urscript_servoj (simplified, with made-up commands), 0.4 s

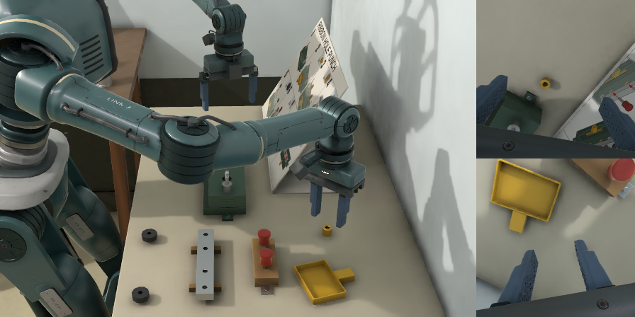R joints 78 32 -86 69 -98 84 -12, 567 -216 909, 0 0 -100, -75 66 1, 45. L joints 88 58 -103 117 83 -78 -10, 391 238 925, -1 1 -100, 94 34 0, 110. Torso joints 434. Base. Camera 356 -1261 1673, 3 85 -52, 100 -4 0
right: servoj([1.3584, 0.5663, -1.5055, 1.2011, -1.7141, 1.4615, -0.2110])
right: rq_move(150)
left: servoj([1.5444, 1.0084, -1.7976, 2.0496, 1.4429, -1.3682, -0.1712])
left: rq_move(0)
set_torso([0.434])
set_base([0.000, 0.000, 0.0000])

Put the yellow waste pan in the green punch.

right: servoj([1.2902, 0.5105, -1.4878, 0.9184, -1.7270, 1.3719, 0.0261])
